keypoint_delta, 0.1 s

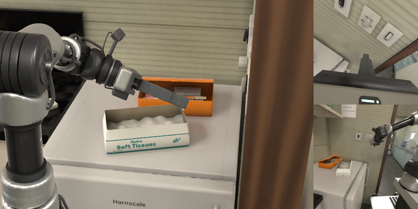R 51 593 1049, 90 43 -3, 14 -35 -93, 0. Camera 893, -1 50 87, 100 1 0

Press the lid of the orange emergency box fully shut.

R504503551487517533495516525
